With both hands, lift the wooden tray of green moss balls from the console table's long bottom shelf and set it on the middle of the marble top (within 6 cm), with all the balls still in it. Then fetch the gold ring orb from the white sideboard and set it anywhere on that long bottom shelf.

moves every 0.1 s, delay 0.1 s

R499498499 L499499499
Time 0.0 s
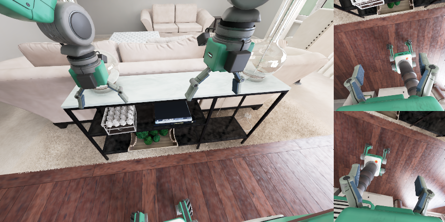C545 R533551311500600500598500520116e610473285 L451567321500600500598500520116e430463255 E488545

E509493
E528479
E545466
E547465
hold
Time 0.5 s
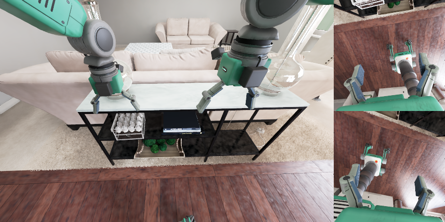C540 R543553306500600500600500508116e617475271 L463570326500600500600500508116e435465263 E495540

hold
hold
hold
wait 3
R499501499500500501500 L499501499500499499500
R499504500500501504496 L498505500501498497496
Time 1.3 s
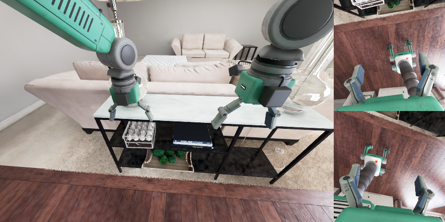C536 R549554302500600500600500500116e620477261 L471571328500600500600500500116e438466268 E500536

R499509502499502507500 L498512502501497495500
R498514503498502511491 L497518503501496493491
R498518505497503514500 L496524505502495492500
R498521506497504516491 L496528505503494490495
R498523506497504518500 L496529505503493489500
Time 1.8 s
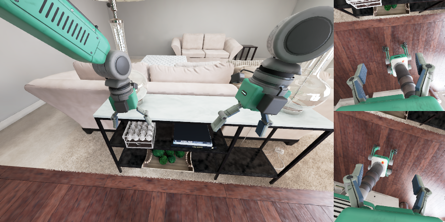C536 R549561304483599497599516496107e628484263 L471580330510600502599490506107e433469273 E500536

R497523505497505518494e528538506 L496530505502493489494
R497525506496506517500 L496532506502492489500
R498527507496506517494 L495533505502491489494
R498528507495507517500 L495534505502491488500
R497528506495508516493 L495535505502490488493
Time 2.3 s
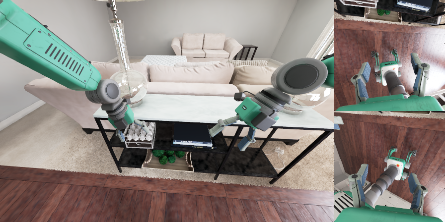C536 R548575308452587494587547485091e641503265 L469598333529595509593470520090e421480284 E500536

R497531507494508515500 L495536504501490489500
R497533508494509515492 L495537504501489489492
R497536508493510514500 L496539504501488489500
R497538508493511513491e508542505 L496540504501487490491
R497540509493513511500e504542506 L495541503501485490500
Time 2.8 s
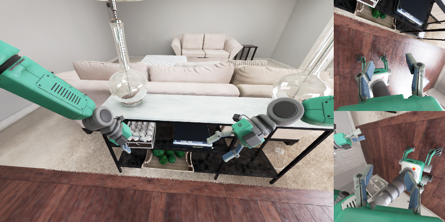C536 R547594312428569494566566465076e648523268 L467619336546587518579451536075e405501296 E500536

R497543509492514509490e502539506 L495543502501484490490
R496545509492515507500 L495543501501484491500
R496547509493516505490 L495543501501484492490
R496548508494517503500 L495541500501483493500
R496547508494518500496 L496539498501483494496
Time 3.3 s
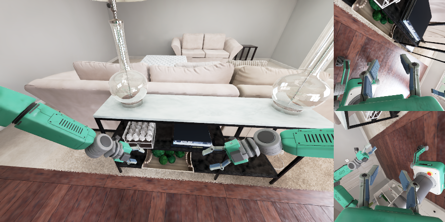C536 R546619318418557506543568440048e648544271 L465643338552579533556439556048e390532300 E500536

R496546508495518497500 L497537497501483496500
R496544507497518496500 L497534497501483497500
R497542507499518494500 L498530496502484498500e504537498
R497540506499517493500 L498528495502485499500
R497537506500517492500 L498525495502486500500
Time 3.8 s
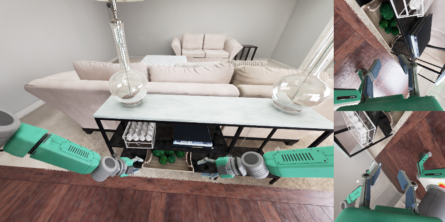C536 R544645322426561528522561424045e642557277 L463663336544574550532435569044e387556298 E500536

R497535505501517491500 L498522494502487501500
R497532504503516490500 L499520494502488501500
R497531503504516489500e466515523 L499519494503488502500
R498530504504516489500 L499518494503488503500
R498530504504515489500 L499516493503488503500
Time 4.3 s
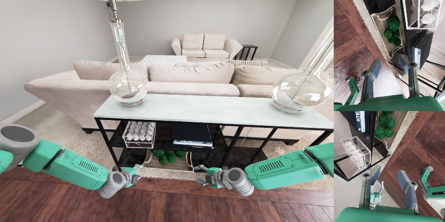C536 R543665325449571549509561421045e628565289 L462676334529573562515432572044e393571297 E500536

R498528503505514489500 L499514493503489503500
R498526502506514489500 L499513493503490503500
R498524502507514488500 L499512493504490503500
R498523503507513488500 L500511493504491504500
R498520502506512490500 L500510494503492504500
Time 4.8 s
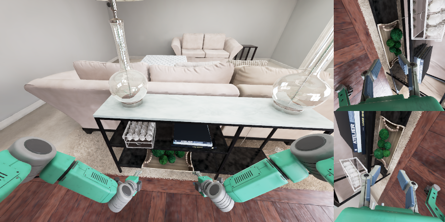C536 R542681327480572566501568426045e610579294 L462685331511570570504429570044e401582295 E500536

R499516501505510492500 L500508496502493503500
R500511501504506495500 L499505496502495502500
R499505500502504497500 L500502497501497501500
R500501499501502498500
R500499500
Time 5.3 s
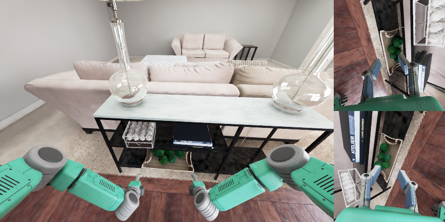C536 R542689328500568573499573432045e598589293 L462689328500568574500426568044e406589294 E500536

hold
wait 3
R500498499
R500497499 L499497499
hold
hold
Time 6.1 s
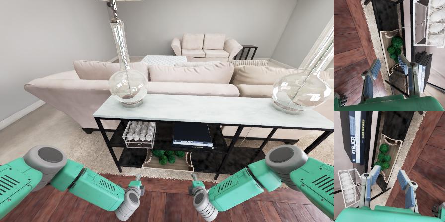C536 R542689328501568574500574432045e597589293 L462689328500568574500426568044e406589294 E500536

hold
R500500499 L501500500
R500504499e500506499 L501503500e500506499
R500509499e500511500 L500508499e499511499
R500514500e500516500 L499514499e500516500
R500518500e500519500 L500519499e501520500
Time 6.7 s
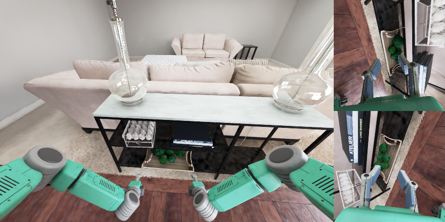C536 R542689328501568574500574432045e597589293 L462689328500568574500426568044e406588294 E500536

R500522499e499523499 L500523499e502523499
R500523499e498523499 L500523499e502524499
R500522500e498522500 L500521500e502522499
R500520499e499521500 L500520500e501521500
R500519499e500521500 L500519499e501521500
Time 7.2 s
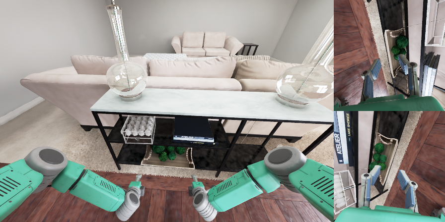C536 R542691328501568574500574432045e597589293 L462691328500568574500426568044e407589293 E500536

R500518499e501520500 L500517499e500520500
R500518500e500520500 L500518500e501520500
R500518499e500519500 L500518500e501520500
R500517499e500519501 L500517499e500519500
R500518500e500520501 L500518499e500520500
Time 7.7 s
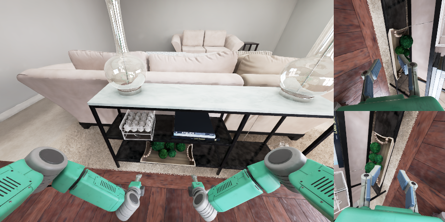C536 R542691328501568574500574432045e597589293 L462691328500568574500426568044e407589293 E500536

R500519500e500521500 L500520500e501521500
R500520500e499521500 L500520500e501521500
R500519499e500520500 L500519499e501521500
R500518499e500520500 L500518499e500521500
R500517500e500519500 L501517499e500520500
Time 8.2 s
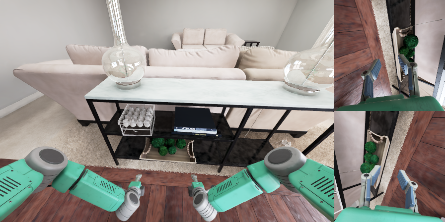C536 R542691328501568574500574432045e597589293 L462691328500568574500426568044e407589293 E500536

R500518500e500519500 L500517500e501520500
R500518500e500519500 L500518500e501519500
R500517499e500519500 L500517500e500519500
R500517499e500519500 L500517499e500519500
R500515500e501518501 L500515499e499518501
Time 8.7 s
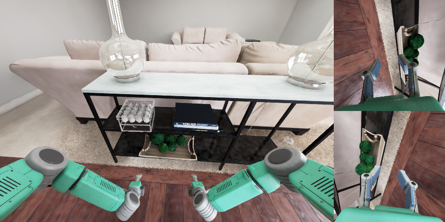C536 R542691328501568574500574432045e597589293 L462691329500568574500426568044e407589293 E500536

R500511500e502515502 L500511500e498515502
R500505500e502508502 L500505500e499509501
hold
hold
hold
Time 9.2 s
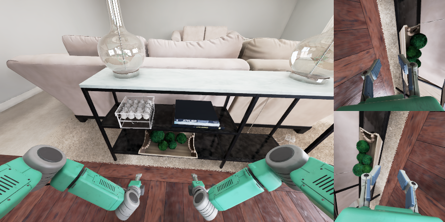C536 R542689328501568574500574432045e598589294 L462688329500568574500426568044e406589294 E500536

hold
hold
B503501499
B512503497
B526506493
R500500500 L499500501 B540509489
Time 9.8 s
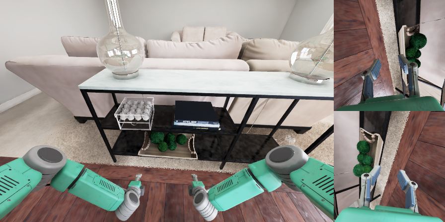C536 R541689329500568574500574432045e597589293 L462689329500568574500426568044e406589293 E500536

B550512486
B555513485
B556513485
B552512486
B545510488
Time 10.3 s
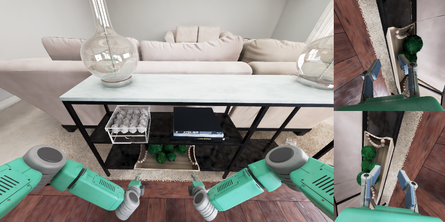C536 R542689328501568574500574432045e598589291 L462689329500568574500426568044e406589290 E500536

B533507491
B519504495
hold
hold
hold
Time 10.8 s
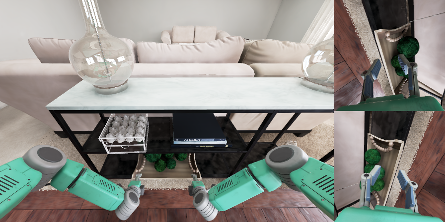C536 R542689328501568574500574432045e598589294 L462689328500568573500427568044e406589294 E500536

hold
hold
hold
R500502501 L500502501
R500506503500500500497 L500506504500500500497
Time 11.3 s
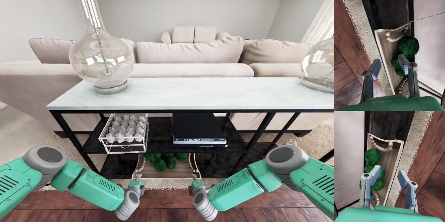C536 R542689328501568574500574432044e598589294 L462689329500568574500426568044e406589294 E500536

R499513506 L499513508
R498519509500501500494 L499519511500501500494
R499524512 L499525513
R499526513500501501494 L498527515500501500497
R499525513 L499526514
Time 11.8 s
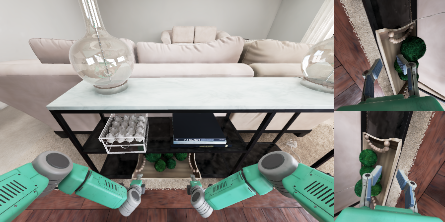C536 R541700333501568574499574432036e592594292 L461700334500568574501426568036e410594292 E500536

R499523512500500500497 L499522513500501499497
R500521512 L500520512
R500519511 L500519511
R500515509 L501516509
R501512507500500500497 L500511508
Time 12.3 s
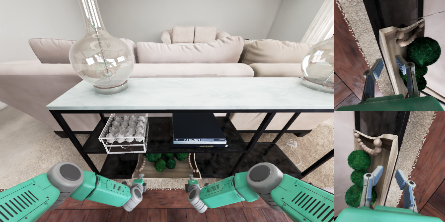C536 R541712340502568574499574432033e583603287 L461712341502568574501426568032e418602287 E500536

R500507505 L500507505
R500504502 L500504502500500500497
hold
hold
R500498500 L500498500
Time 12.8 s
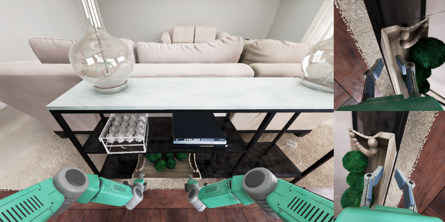C536 R541716342501568574499574432030e580606284 L461716343502568573501426568032e423605285 E500536

hold
hold
hold
R500498500500500500470 L500498500501500500471
hold
hold
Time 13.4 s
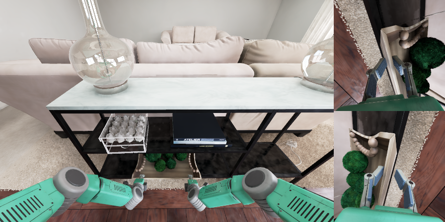C536 R541716342502568573499574432030e580606284 L461716343502567574501426567009e423605285 E500536

hold
L500498500
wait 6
L501498501
hold
hold
hold
R500498498 L501495500
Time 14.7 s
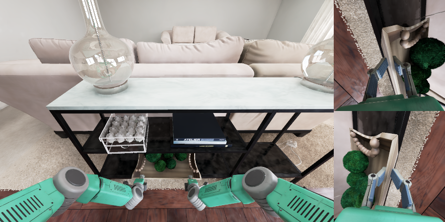C536 R541715343502568573499573432010e580606284 L461716344502568573501427568009e423605285 E500536

R500495498 L501492500
R500489498 L500487500
R500483497 L500482498501499500500
R500479492 L500478491
R500479485 L500478484
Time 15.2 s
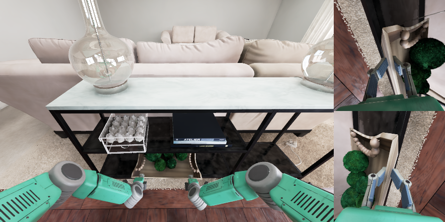C536 R541711341502569572498572431010e583603287 L461711342501569572502428569009e420602288 E500536

R500484479 L500483479
R501489476 L501489476
R501493477 L501494478
R500495483 L500496483
R499497489 L499497489
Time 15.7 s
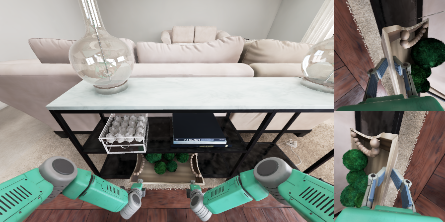C536 R541706329502569572498572431010e589599289 L461705331501569572501428569009e413598290 E500536

R500497493503499500500 L500496493
R500497496
R500497498503499500500
L500498499
hold
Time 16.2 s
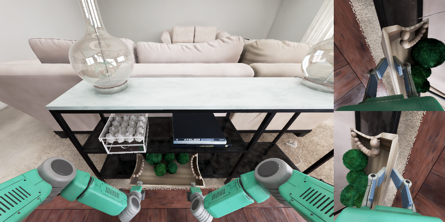C536 R541705327502569573499573431010e590599288 L461705328501569573501427569009e412598289 E500536

L500497500
hold
B497500500
B487499500
B474499500
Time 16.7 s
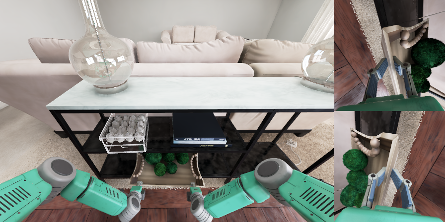C537 R541706327502569573499573431010e590599288 L461705328501569572501428569009e412598289 E500536

L500496499503500499500 B461500500
B451500499
R500497499 L500497499503499499500 B444500499
B440499500
L500497500503500499500 B439499500
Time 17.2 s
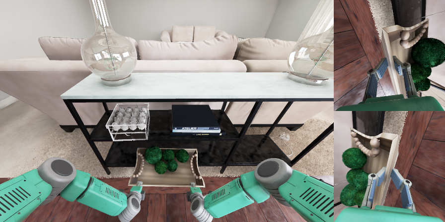C536 R541705327501568573499573432010e590599291 L461705328501568573501427568009e412598292 E500536

B441499500
B446499499
B455500499
B466500500
B479500500
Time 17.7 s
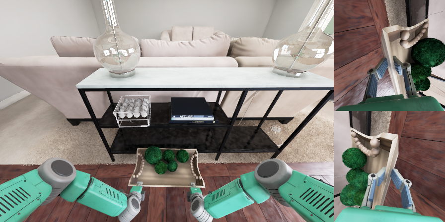C536 R541705327501568573499573432010e590600290 L461705329501568573501427568009e412599291 E500536

R500498500503499501500 B492499500
B500492500
B502481501
B500468502
B500457503
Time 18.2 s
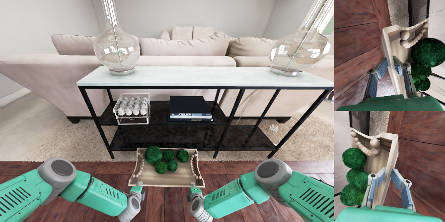C536 R543705327502568574499574432010e590600288 L463706328502568573501427568009e413599289 E500536

B500448503
B500442504
B500438504
B500437504
B500438504
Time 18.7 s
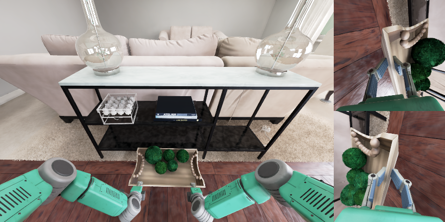C536 R542706327501568574499574432010e587600288 L462705328501568573502427568009e410599289 E500536

B500442503
B500448503
B500456503
B500466502
B500477501
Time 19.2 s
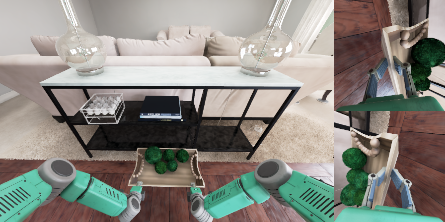C536 R540706327501568574498574432010e587600288 L460705328501568573502427568009e409599289 E500536

B500489500
hold
hold
L500497500
hold
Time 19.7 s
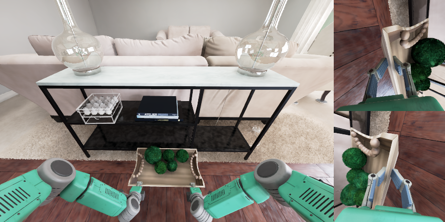C536 R541705327501568574499574432010e589600288 L461705328502568573501427568009e412599289 E500536

hold
R500494500 L500494499 B500500500
R499490500 L499490500
R499482500 L499483500
R500476501 L500476501
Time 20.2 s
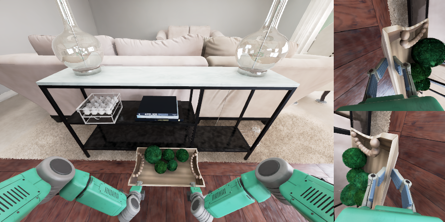C536 R541703327501568574499574432010e590599288 L461703328501568573501427568009e412598289 E500536

R500468502 L500468502
R500461502 L500461502
R500453503 L500453503
R500449503 L500448503
R500446502 L500445503
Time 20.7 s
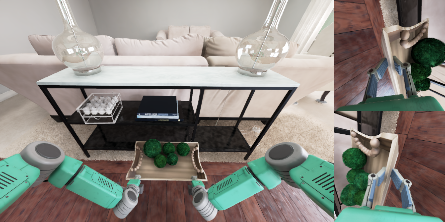C536 R541684328501568573499573432010e597587295 L461684329501568573501427568009e405586295 E500536

R500445501 L500445502
R500445501 L500444501
R500445501e515468506 L499444501
R500444501e515468504 L500444501
R500445500e513468503 L499444500e485467501
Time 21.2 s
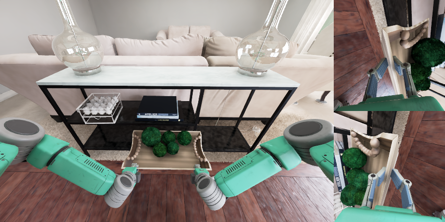C536 R541655328501568573499573432010e605568300 L461655330501568573501427568009e396566300 E500536

R500445500e512467502 L499444500e485466500
R500445500e512467501 L499444500e486466498
R500445500e512467499 L499444501e487465497
R500445500e511466498 L499444500e488467496
R500445501 L499444500
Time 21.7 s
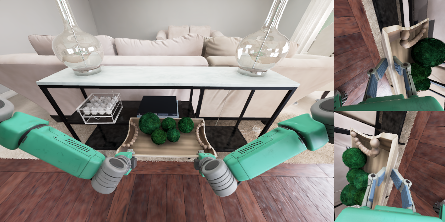C536 R541626328501568573499573432010e612549301 L461626330501568573501427568009e390547300 E500536

R500445500e511467494 L499444500
R500445500e509467493 L500444501
R500444500e510467491 L500443501e488466488
R500444501e509467489 L499443501e489467486
R500445500e509469488 L499444499e490469484
